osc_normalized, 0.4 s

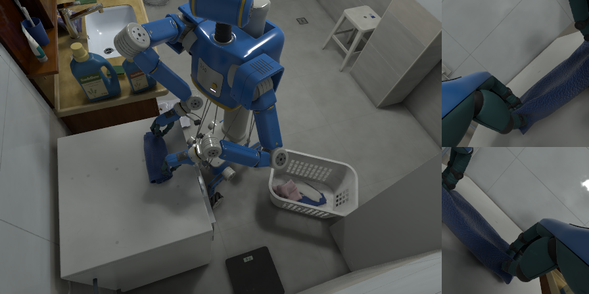R 438 17 894, 40 -14 -90, 86 -28 43, 6, tips 18 34 124, 23 55 125, 5 55 126. L 518 182 894, 38 -20 -90, -81 40 -43, 5, tips 14 -34 125, 21 -55 126, 3 -54 126. Base. Camera 738 656 1909, -38 -34 -86, -72 69 4

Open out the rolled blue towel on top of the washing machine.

[0.001, -0.002, -0.001, 0.000, 0.000, 0.000, -0.17, -0.011, -0.198, 0.025, -0.003, 0.175, 0.013, -0.002, 0.141, 0.003, 0.001, -0.002, 0.000, 0.000, 0.000, 0.000, -0.16, -0.006, 0.201, 0.024, 0.005, -0.178, 0.006, 0.003, -0.142, 0.000, 0.000, 0.000, 0.000]
